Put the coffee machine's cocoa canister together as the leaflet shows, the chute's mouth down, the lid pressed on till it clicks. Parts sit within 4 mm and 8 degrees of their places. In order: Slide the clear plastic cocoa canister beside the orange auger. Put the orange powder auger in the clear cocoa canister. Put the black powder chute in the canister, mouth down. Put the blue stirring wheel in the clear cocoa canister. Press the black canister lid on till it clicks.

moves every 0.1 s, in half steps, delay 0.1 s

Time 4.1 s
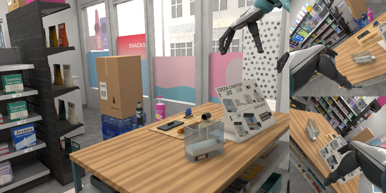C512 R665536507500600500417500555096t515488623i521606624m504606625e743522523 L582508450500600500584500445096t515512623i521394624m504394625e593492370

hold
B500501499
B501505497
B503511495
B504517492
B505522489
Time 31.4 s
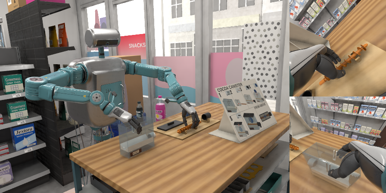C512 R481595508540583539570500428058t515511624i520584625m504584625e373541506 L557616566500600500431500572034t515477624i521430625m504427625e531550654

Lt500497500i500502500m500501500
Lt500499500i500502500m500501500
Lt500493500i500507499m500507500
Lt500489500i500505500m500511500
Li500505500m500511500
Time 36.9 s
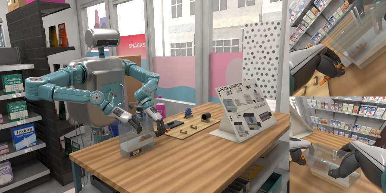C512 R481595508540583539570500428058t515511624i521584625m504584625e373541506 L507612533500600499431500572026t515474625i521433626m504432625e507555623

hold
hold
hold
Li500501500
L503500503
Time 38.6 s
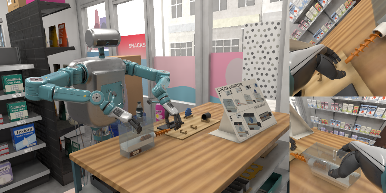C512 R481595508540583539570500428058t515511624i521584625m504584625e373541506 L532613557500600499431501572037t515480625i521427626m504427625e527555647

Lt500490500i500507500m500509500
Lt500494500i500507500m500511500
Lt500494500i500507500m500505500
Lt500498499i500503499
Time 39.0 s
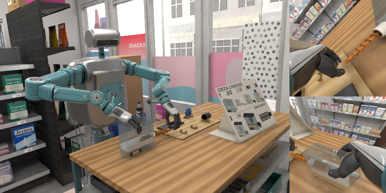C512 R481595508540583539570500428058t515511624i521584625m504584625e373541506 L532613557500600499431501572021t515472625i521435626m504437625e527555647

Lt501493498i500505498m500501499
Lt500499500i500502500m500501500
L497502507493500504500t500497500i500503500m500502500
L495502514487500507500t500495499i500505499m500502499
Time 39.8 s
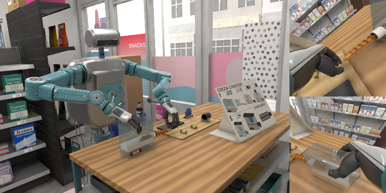C512 R481595508540583539570500428058t515511624i521584625m504584625e373541506 L529613559493599486431505572014t515467624i521439625m504438625e529559656

L471498474498500500500
Rt501533492i500479497 L468498469
L463496464e482496459
L460494462
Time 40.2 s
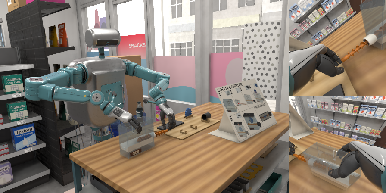C512 R481595508540583539570500428058t515511624i521584625m504584625e373541506 L522613553492599486431505572014t515467624i521439625m504438625e526559649

L458496461
L458500461
L458500461
L460498462
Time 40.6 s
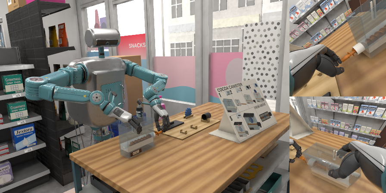C512 R481595508540583539570500428058t514511624i521584625m504584625e373541506 L514612545492599486431505572014t515467624i521439625m504438625e522559642

L470498470
L481500480
L487500487
L487500489
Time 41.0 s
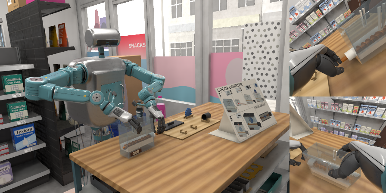C512 R481595508540583539570500428058t514511624i521584625m504584625e373541506 L508612539492599486431505572014t515467624i521439625m504438625e517560635

L492500494
Le501492494
Rt503533493
hold
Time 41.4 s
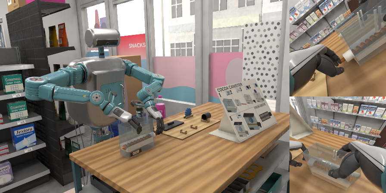C512 R481595508540583539570500428058t514511624i521584625m504584625e373541506 L507612538493599486431505572014t515467624i521439625m504438625e516559633

L502498501t500504500i500497500m500497500
L521492518t500509500i500490500m500491500
L543486535501500498500t500514500i500482499m500486500
L566486552t500517500i500482500m500485500
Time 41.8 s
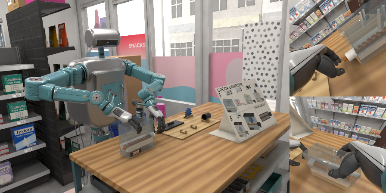C512 R481595508540583539570500428058t514511624i521584625m504584625e373541506 L509611541493599486431506572026t515473624i521432625m504432625e517559635

L581488563503500497500i500489500m500489500
L588490567503500495500i500496500e543482570
L588490566e539480571
L586490566501498498500m500499500e533482570
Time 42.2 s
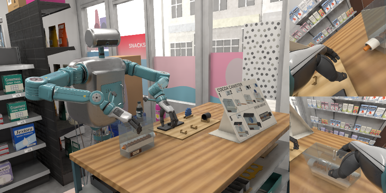C512 R481595508540583539570500428058t514511624i521584625m504584625e373541506 L527608554496599487431507572053t515487624i521418625m504419625e526556648

L586488566503498495500e526484568
L588488567503500495500e522482567
L586490568503500495500e520482565
L588490566e515484562
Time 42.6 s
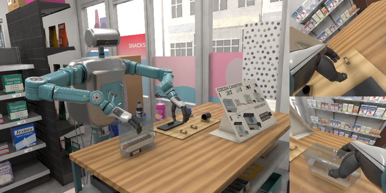C512 R481595508540583539570500428058t514511624i521584625m504584625e373541506 L546606568499599489431508572054t515488624i521418625m504419625e532553663

L588490566503500495500e510484557
L588488566e507482554
L586490566503498495500e505484548
L586490568e503486547
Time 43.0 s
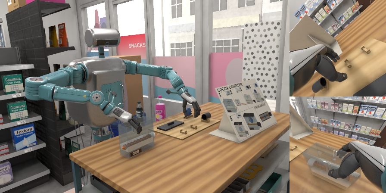C512 R481595508540583539570500428058t514511624i521584625m504584625e373541506 L564604583502600490431508572054t515488624i521418625m504419625e535549676

L588488567501500496500e501488541
L588488566501500496500e500488533
L583490563503500495500
L568492554
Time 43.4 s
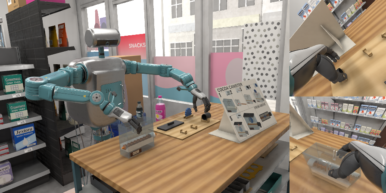C512 R481595508540583539570500428058t514511624i521584625m504584625e373541506 L583602597505600492431510572054t515488624i521418625m504419625e535546685

L550494539501498498500
L527496520
Rt504533493 L510498506
L502500501
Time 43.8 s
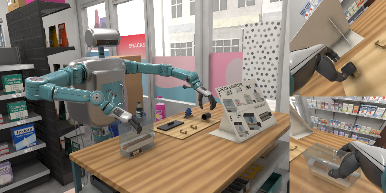C512 R481595508540583539570500428058t515511624i521584625m504584625e373541506 L592600604506600493431510571054t515488624i521418625m504419625e535546687

hold
hold
L500516500
L500532500t500497500i500503500m500503500
L500544500t500495500m500501500
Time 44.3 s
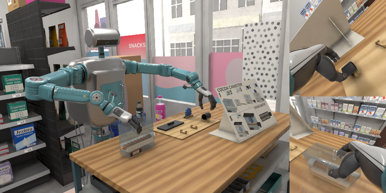C512 R481595508540583539570500428058t515511624i521584625m504584625e373541506 L592603604507600493431510571054t515488624i521418625m504419625e535547686

L500546500t501486499i500508500m500504499
L500540500t500499500i500501500m500501500
L500530498t500491499i500507500m500505500
L500518500t499505500i500498500m500500501
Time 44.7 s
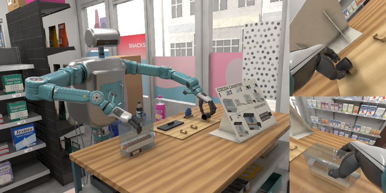C512 R481595508540583539570500428058t515511624i521584625m504584625e373541506 L592611604506600493431510571043t515480624i521423625m504422625e534551685

hold
Lt500506501
Lt500498501i500503501m500504500
Lt500495500i500504500m500506499
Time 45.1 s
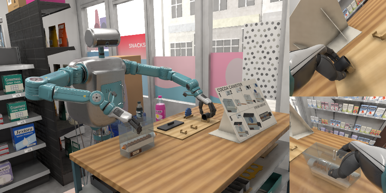C512 R481595508540583539570500428058t515511624i521584625m504584625e373541506 L592613604507600493431510571047t515484624i521422625m504422626e534551685

Lt500494500i500505500m500506500
Lt500495500i500506500m500505500
Lt500501500m500500499
Lt501494499i500503499m500502499
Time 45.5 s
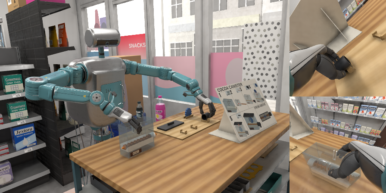C512 R481595508540583539570500428058t515511624i521584625m504584625e373541506 L592613604507600493431510571037t515480625i521427626m504428626e534551685

Lt502481495i500509497m500506498
Lt503470491i499516495m500510497
L500496500t503469490i499519495m500511497
L500476498i499520495m500512497
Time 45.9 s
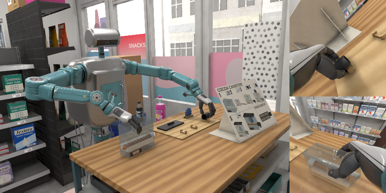C512 R481595508540583539570500428058t515511624i521584625m504584625e373541506 L592613604507600493431510571034t515477624i521428625m504428625e534551685

L494458493e505476505
L470458476501500498500e506474501
L444470456505500495500t502470490i500520494m501511496
L428482441507500494500
